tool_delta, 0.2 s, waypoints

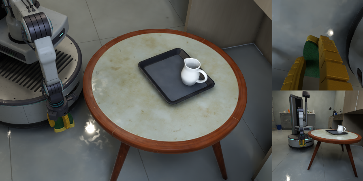R -295 1239 886, 0 100 0, -78 0 62, 52. Camera 1438, 2 75 66, 100 -3 0

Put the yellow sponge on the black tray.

R500499493499500500496
